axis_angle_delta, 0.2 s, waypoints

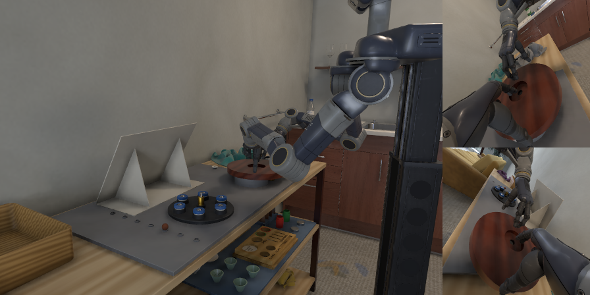R 370 -367 105, 13 14 -98, 65 74 19, 96, tips 15 -10 124, 23 104 125, 6 104 125, -10 40 66, -22 39 59. L 421 -213 104, 1 -19 -98, -7 98 -19, 96, tips 15 10 123, 24 -103 125, 6 -104 125, -9 -41 66, -22 -39 59. Base. Camera 269 1132 455, 22 -96 -20, -97 -22 1

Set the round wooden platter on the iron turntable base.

right position: 0.0 -0.1 -0.2; thumb: 0.0 -0.2 0.0; index: 0.0 0.2 0.0; middle: 0.0 0.2 0.0; ring: 0.0 0.0 0.0; little: 0.0 0.0 0.0
left position: 0.0 -0.1 -0.2; rotation: 0.11 0.11 -0.99 0.5; thumb: 0.0 0.2 -0.1; index: 0.0 -0.3 -0.1; middle: 0.0 -0.2 0.0; ring: 0.0 0.0 0.0; little: 0.0 0.0 0.0
base: 0.0 0.0 0.0
